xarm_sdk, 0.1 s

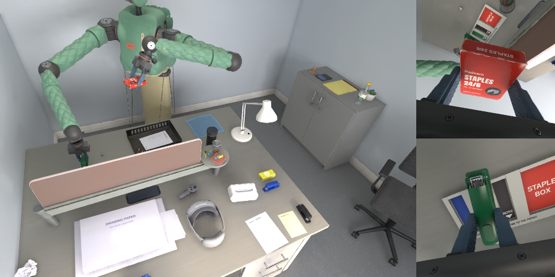R 934 -43 150, 0 1 -100, -48 88 1, 27. L 682 235 601, 43 -31 -85, 59 81 0, 70. Base. Camera 1824 839 1345, -73 -11 -68, -22 97 7
right.set_servo_cartesian([934.1, -43.4, 149.6, 179.6, 0.1, -151.1])
right.set_gripper_position(207)
left.set_servo_cartesian([682.2, 234.9, 601.1, 179.8, 32.1, 143.7])
left.set_gripper_position(541)
base.move(0.0, 0.0, 0.0)

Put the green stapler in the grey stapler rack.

right.set_servo_cartesian([957.5, -43.5, 110.6, 179.9, 0.3, -145.4])
right.set_gripper_position(142)
left.set_servo_cartesian([682.2, 234.9, 600.8, 179.8, 32.1, 143.7])
left.set_gripper_position(500)
